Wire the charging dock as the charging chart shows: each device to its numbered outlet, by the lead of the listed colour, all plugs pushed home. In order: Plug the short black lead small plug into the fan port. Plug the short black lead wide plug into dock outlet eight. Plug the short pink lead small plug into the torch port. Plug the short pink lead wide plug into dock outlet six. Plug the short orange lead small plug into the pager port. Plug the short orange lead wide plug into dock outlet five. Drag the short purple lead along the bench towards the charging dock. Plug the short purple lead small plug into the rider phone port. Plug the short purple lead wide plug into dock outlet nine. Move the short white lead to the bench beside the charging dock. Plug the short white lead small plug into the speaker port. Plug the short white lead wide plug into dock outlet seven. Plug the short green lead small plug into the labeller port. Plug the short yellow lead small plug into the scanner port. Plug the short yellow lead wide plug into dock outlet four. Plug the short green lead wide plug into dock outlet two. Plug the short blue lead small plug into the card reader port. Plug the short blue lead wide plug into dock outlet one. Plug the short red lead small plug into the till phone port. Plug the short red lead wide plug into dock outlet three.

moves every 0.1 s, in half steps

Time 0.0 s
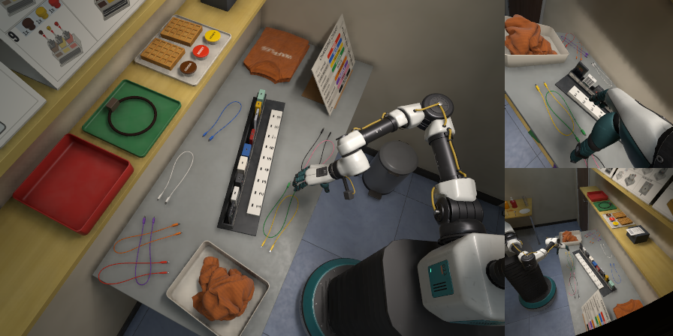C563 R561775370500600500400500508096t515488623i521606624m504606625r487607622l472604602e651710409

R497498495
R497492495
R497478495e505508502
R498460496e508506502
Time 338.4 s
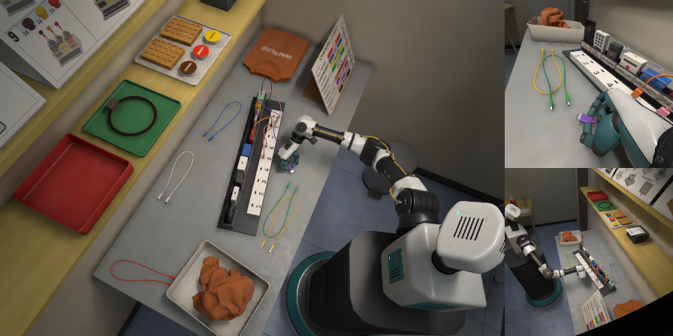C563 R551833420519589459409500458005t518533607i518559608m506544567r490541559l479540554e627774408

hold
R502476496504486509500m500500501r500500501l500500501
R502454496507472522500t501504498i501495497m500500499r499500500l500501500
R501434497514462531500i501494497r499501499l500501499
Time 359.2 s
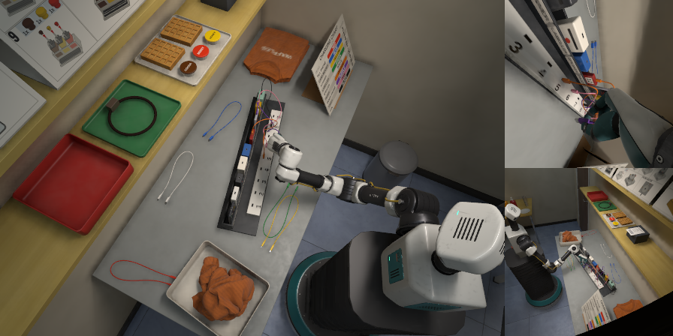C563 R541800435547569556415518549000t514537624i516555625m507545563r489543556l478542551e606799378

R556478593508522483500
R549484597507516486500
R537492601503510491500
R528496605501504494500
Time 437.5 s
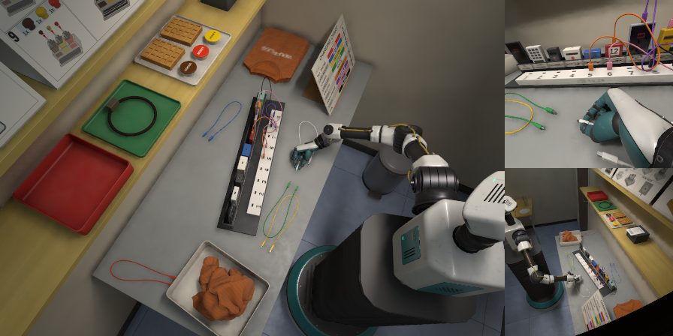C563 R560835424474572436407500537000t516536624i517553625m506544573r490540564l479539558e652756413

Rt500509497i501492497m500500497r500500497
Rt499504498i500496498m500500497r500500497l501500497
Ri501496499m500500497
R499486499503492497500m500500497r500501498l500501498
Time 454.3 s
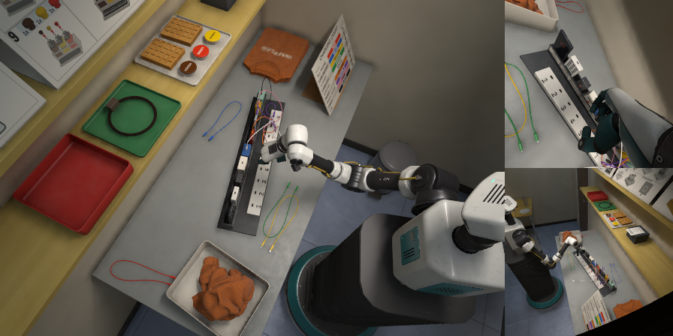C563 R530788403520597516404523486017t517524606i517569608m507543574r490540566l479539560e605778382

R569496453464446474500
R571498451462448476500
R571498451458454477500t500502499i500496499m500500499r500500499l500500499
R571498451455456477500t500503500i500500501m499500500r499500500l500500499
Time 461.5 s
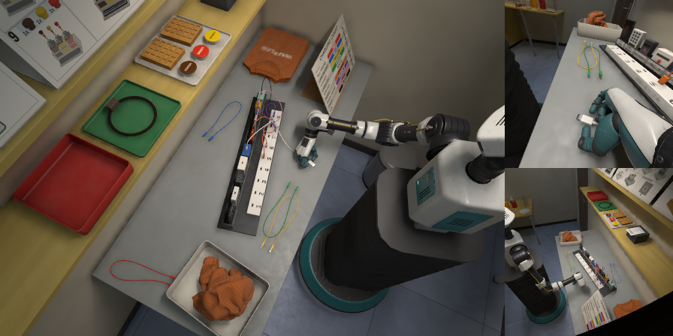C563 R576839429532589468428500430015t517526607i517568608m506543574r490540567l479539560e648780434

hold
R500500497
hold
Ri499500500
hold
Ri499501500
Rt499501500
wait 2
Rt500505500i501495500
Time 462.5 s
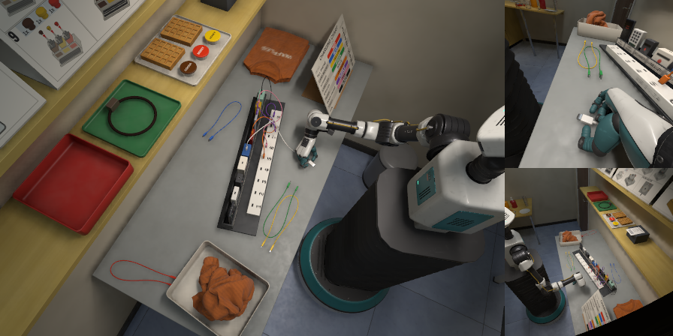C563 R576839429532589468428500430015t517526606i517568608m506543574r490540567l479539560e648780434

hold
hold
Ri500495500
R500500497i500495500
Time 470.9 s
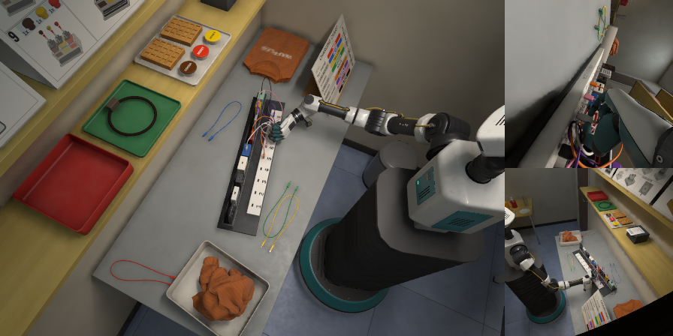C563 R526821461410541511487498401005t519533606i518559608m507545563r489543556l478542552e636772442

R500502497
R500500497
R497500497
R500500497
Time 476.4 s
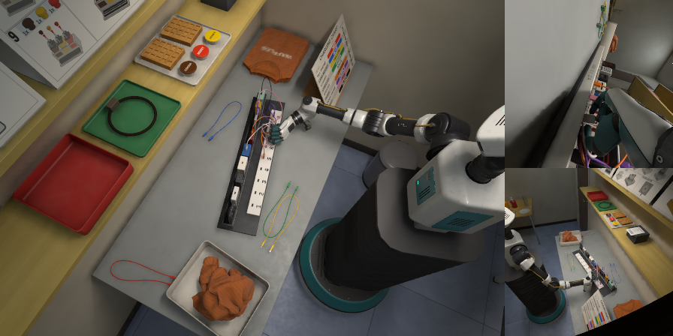C563 R525825461410541512484494402014t517527606i517567608m507544573r490542563l478540556e633771441

Rr500500502
Ri500499500
R501494499t501499500r500499501l501500501
R501492499r500499501
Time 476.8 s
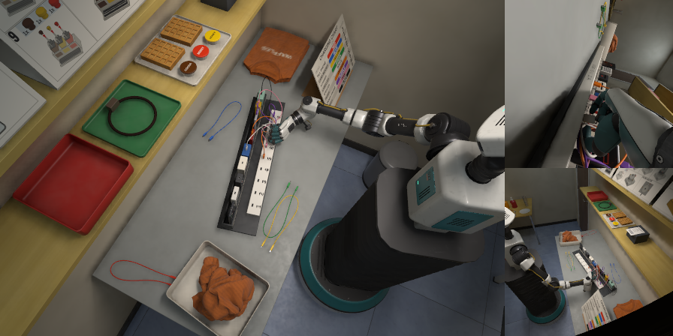C563 R525825461410541512484494401015t517526606i517567608m507543574r490541565l478540558e633771441

Rt501500500
Rt501500501r500499501l500499501
hold
Rt501500501
R506494497l500500501
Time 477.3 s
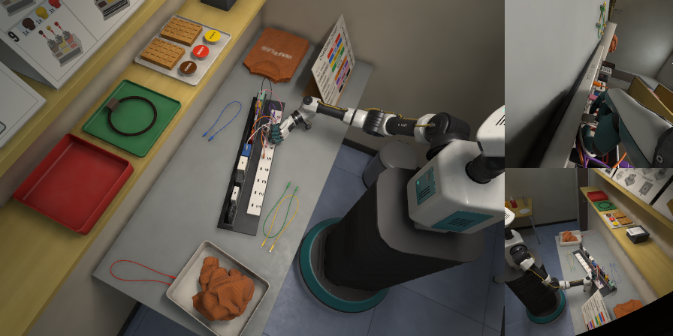C563 R525824461410541512484494401014t518526607i517567608m507543574r490540566l478539559e634771441

R522486494497496503500
R544478489494494503500
R560466485494492503500t500501499
R566456485496492504500
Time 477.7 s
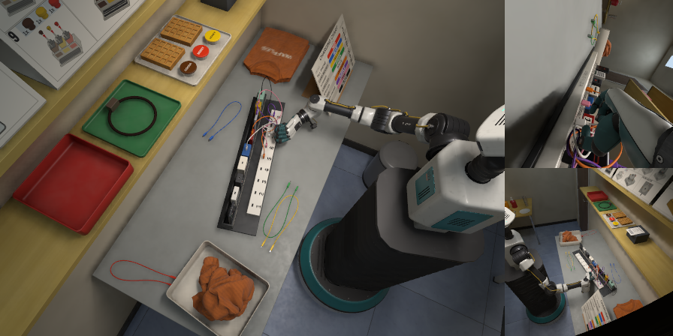C563 R534820459409540507488490401014t518527607i517567608m507543574r490540566l478539560e643771444

R565448481497490503500t499501499
R557446474497490503500t499500500
R550442467497490503500
R544442462496490502500
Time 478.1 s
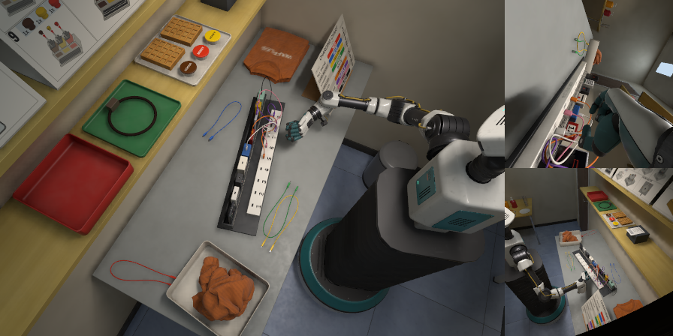C563 R545809454408538501494489401013t517527606i517567608m507543574r490540566l478539560e659765452

R538444459496490499500
R533452459497492497500
R520470473
hold
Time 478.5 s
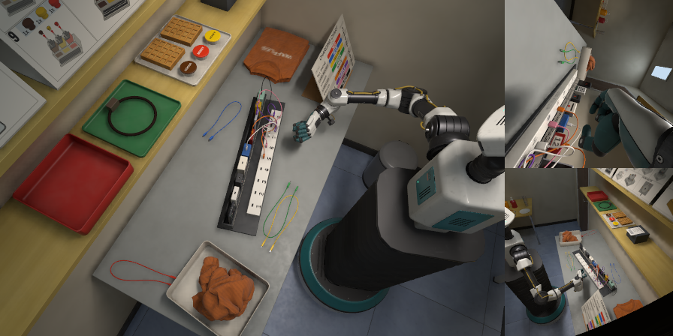C563 R551802448408540497498487401013t517527606i517567608m507543574r490540566l478539560e667756459

R500496497
hold
hold
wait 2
R499498499
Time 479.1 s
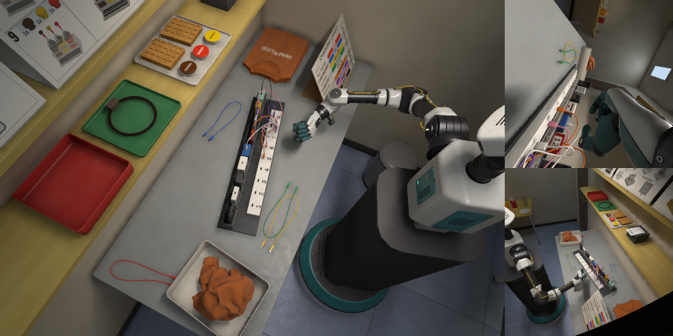C563 R551802448408540496498487401013t517527606i517567608m507543574r490540566l478539560e667756459

hold
R497498497
hold
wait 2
Rt500499501i500501502
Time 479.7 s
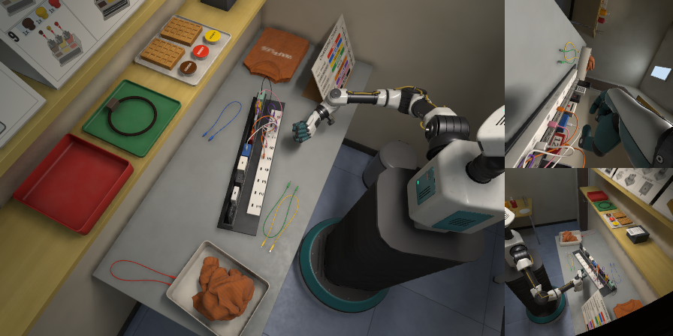C563 R550802448408540496498487401013t517527606i517567608m507543574r490540566l478539560e667756459

Rt500494509i498509511
Rt500480517i497523517
Rt499469516i498531514
Rt501469508i500525505
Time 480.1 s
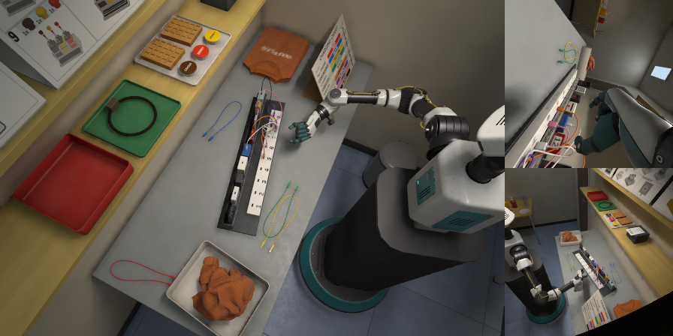C563 R550802448408540496498487401052t517503624i514596626m507543574r490540566l478539560e667756459

Rt498479500i501515499
Rt498490498i501506498
hold
hold
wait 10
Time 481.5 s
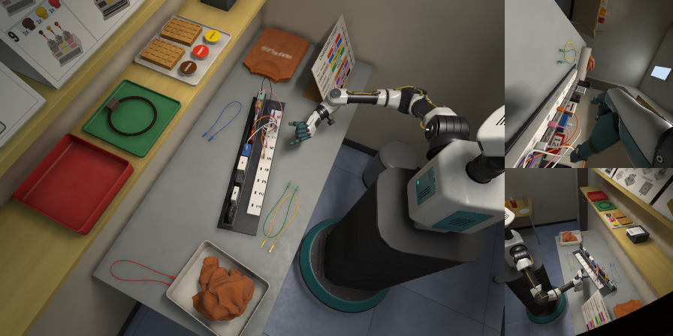C563 R551802448408540496498487401070t515488623i515602625m507543574r490540566l478539560e667756459

R525494494500486489500t500510501i500495500
R555490488499474477500t500517501i500488500
R579486484499464466500t500516501
R593486480499460460500t500513500
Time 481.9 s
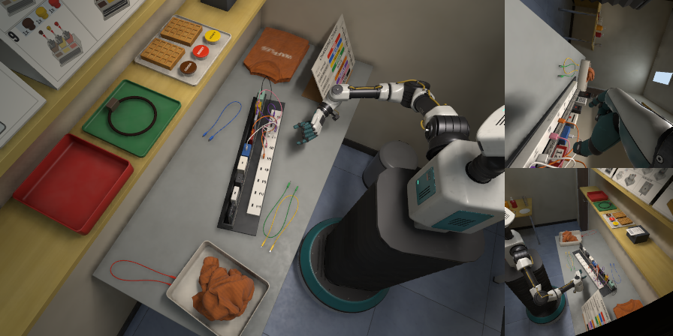C563 R560801445415551483511486402050t515502624i515590626m507543574r490540566l478539560e668749463

R601484477497458453500t500514500i500492499
R605484476496460452500t500514500i500487500
R608486473496462449500t500512500i500487500
R610486471494464448500t500510500i500488500
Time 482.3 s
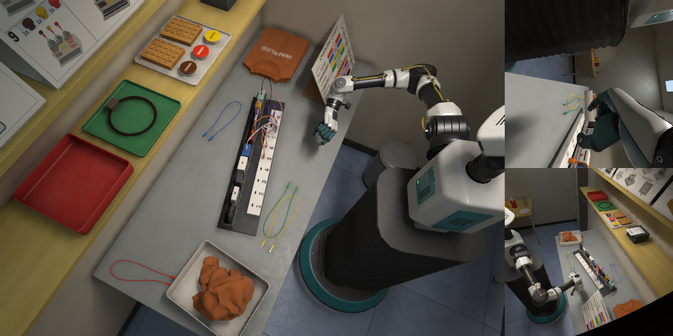C563 R581800440442573463531477408029t515518624i515578625m507543574r490540566l478539560e669735469

R611486470494464445500t500508500i500488500
R612486471494468445500t500508500i500489500
R610488471494470448500t501500500i500497500
R604488471494474451500t501508498i501491498m500500498r500501498l501500498
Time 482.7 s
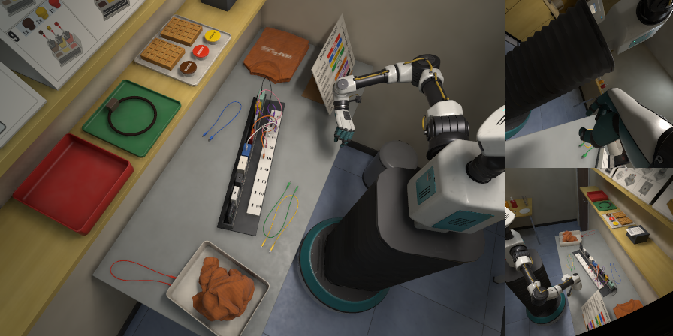C563 R604798435480585451539461417014t515526624i515566625m507543574r490540566l478539560e668727471

R593490475493478455500t500501500i500498500m499500500r500501500l501500500
R577492479495482462500t500509498i501491498m500500499r500500499l500500499
R546494486497488477500t499500501i499502501m500500501r500500501l500500501
R518496492498494490500t500504499i500496499l500499500
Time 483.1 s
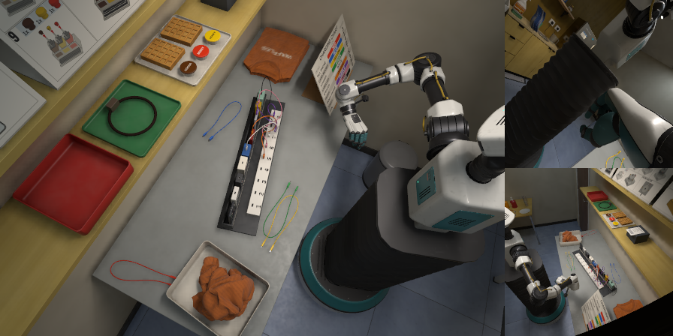C563 R620797431507585447538449423006t515532623i516560624m506543573r490540565l479539559e669726472

Rt500496501i499504501l500500501
Rt500498501
hold
B500501502
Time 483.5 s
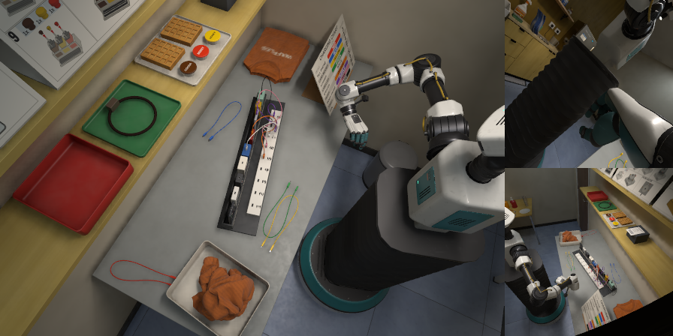C563 R621797431509584447538448423010t515529624i515564625m507544574r490541566l479539560e670727471

B502503509
B504506520
B507509532
B508512542
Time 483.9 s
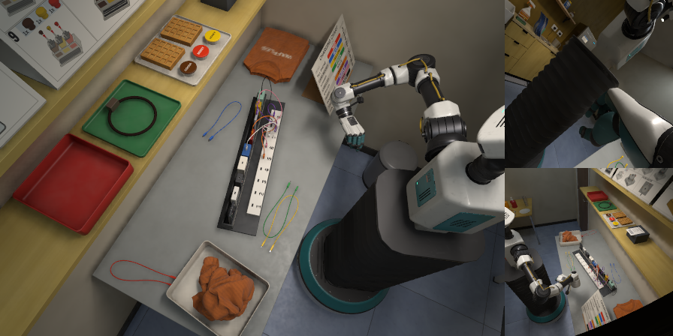C563 R615797427511584447542448425010t515529625i515564625m507544574r490541566l478539560e661727470

B510515551
B512518560
B513520567
B514522574
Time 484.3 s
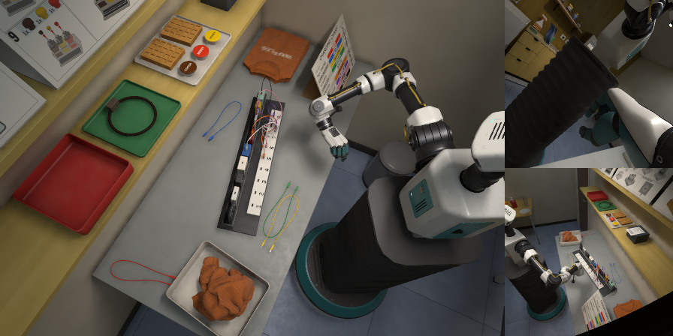C563 R596797413520584450553448433010t515529625i515564625m507544574r490541566l478539560e635727463

B515524578
B516525582
B516526585
B515526585
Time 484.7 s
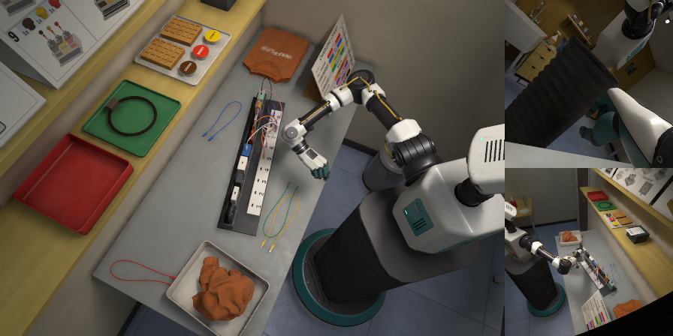C563 R575797389531584456567448447010t515529625i515564625m507544574r490541566l478539560e601727447

B515526584
R504496499 B515525583
B515523577
B514521571
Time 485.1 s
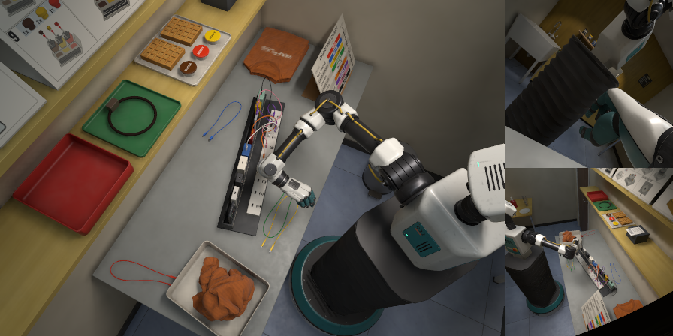C563 R560797360540584465577448464010t515529625i515564625m507544574r490541566l478539560e572727423

B512519565
B511517558
B509515549
B508511538
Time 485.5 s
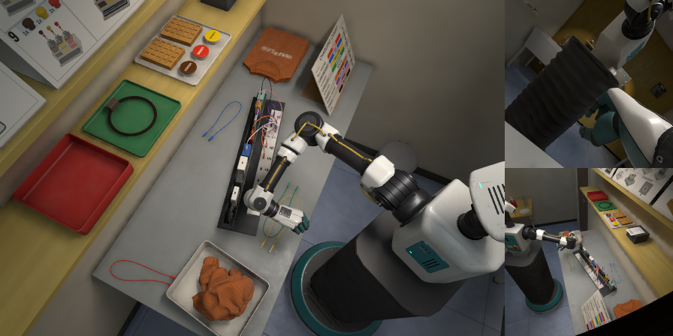C563 R553797338546584472582448478010t515529625i515564625m507544574r490541566l478539560e555727401

B506508528
B504505517
hold
hold
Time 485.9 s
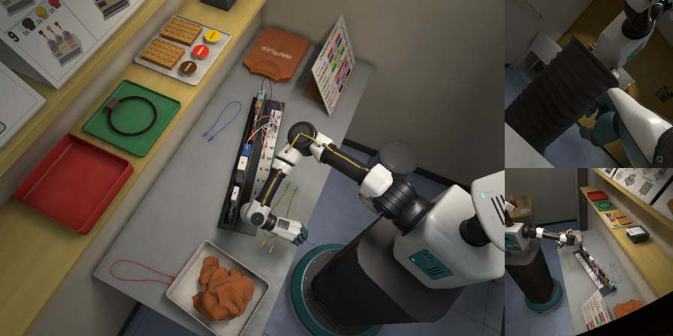C563 R551797330547584475583448483010t515529625i515564625m507544574r490541566l478539560e550727394

hold
hold
hold
hold
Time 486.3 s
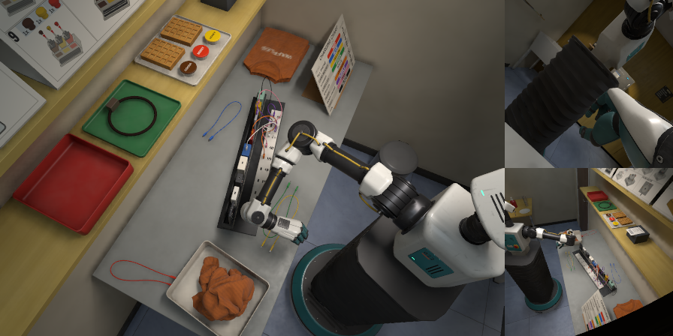C563 R552797331547584474584448482010t515529625i515564625m507544574r490541566l478539560e550726394

hold
hold
hold
E488500
E463499
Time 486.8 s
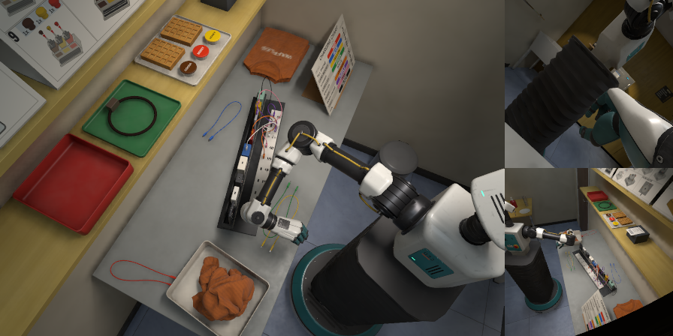C563 R552797330547584474583448482010t515529625i515564625m507544574r490541566l478539560e550726394

E429498
E396498
E374497
E368497
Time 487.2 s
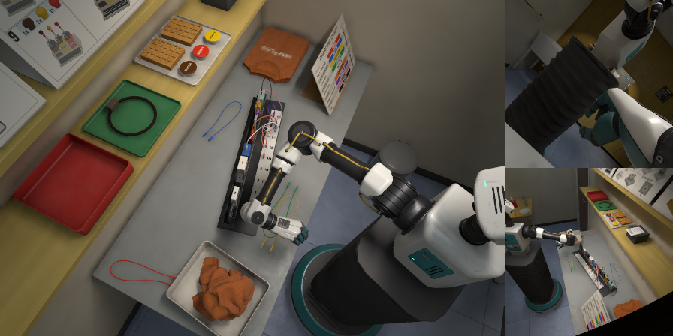C563 R552797330547584474583448482010t515529625i515564625m507544574r490541566l478539560e550726394

E381497
E409498
hold
hold
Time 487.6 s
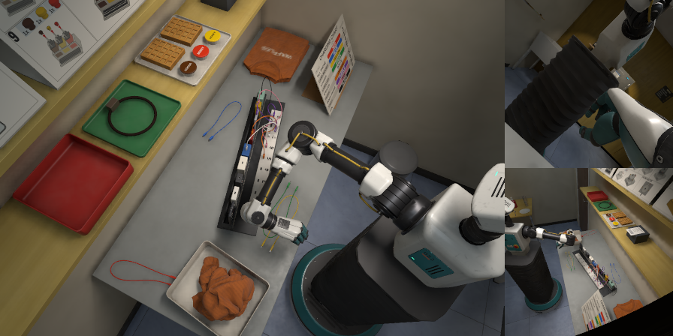C563 R552797330547584474583448482010t515529625i515564625m507544574r490541566l478539560e550726394

hold
hold
hold
hold
hold
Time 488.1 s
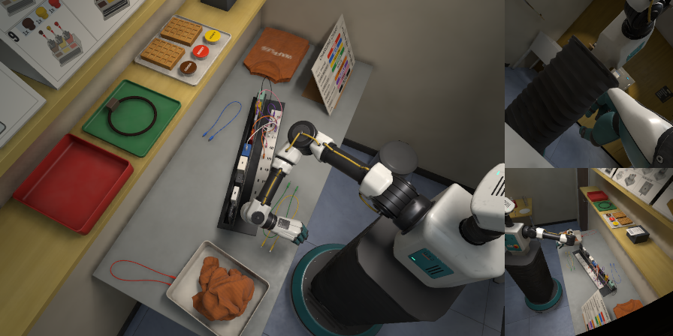C563 R552797330547584474583448482010t515529625i515564625m507544574r490541566l478539560e550726394

R502516523515498502500
R500536551532496503500
R500550578548494503500
R501552591555492505500
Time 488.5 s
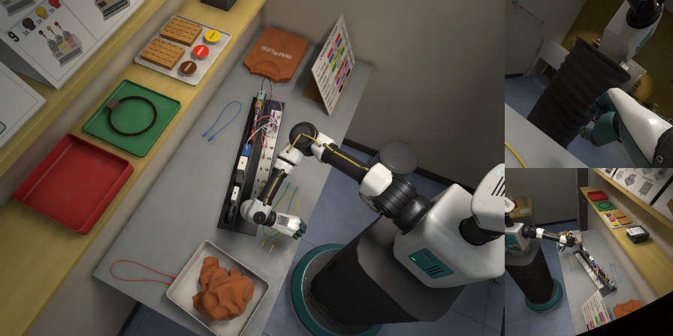C563 R551805342546588495585454474010t515529625i515564625m507544574r490541566l478539560e551729395

R501552601560494508500
R503552602565496509500
R501550601564498512500
R502546595562500512500
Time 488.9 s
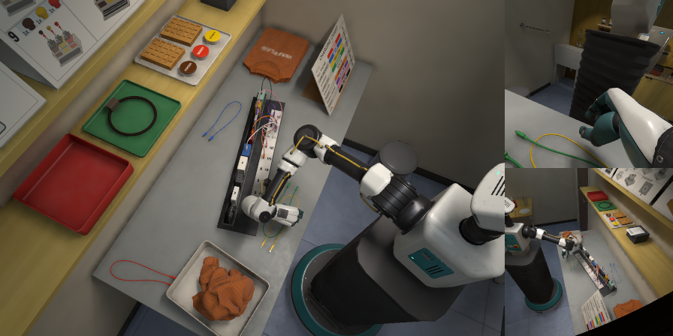C563 R551815364541585533588474460010t515529625i515564625m507544574r490541566l478539560e557736397

R499540589556502515500
R501536579550502514500
R501528564542500514500
R501520550533500510500
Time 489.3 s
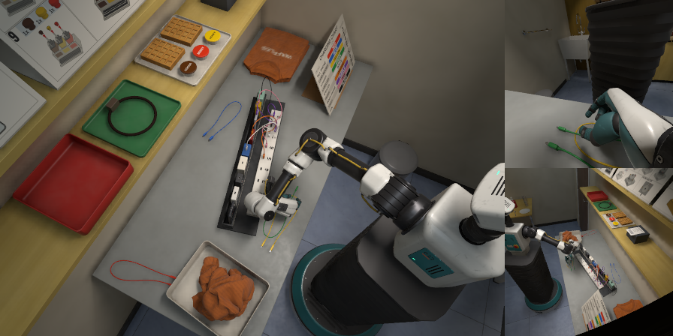C563 R551822381535573559588495454010t515529625i515564625m507544574r490541566l478539560e563743398

R500508527519500507500
hold
hold
hold
hold
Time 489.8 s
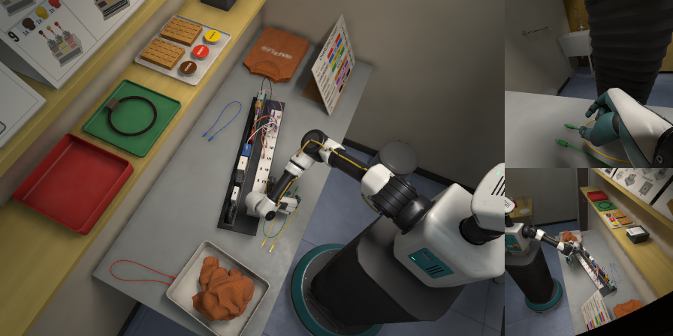C563 R551823383533571563588500453010t515529625i515564625m507544574r490541566l478539560e565745398

R512512519
R523526541499502501500
R530536554
R526536550500502503500
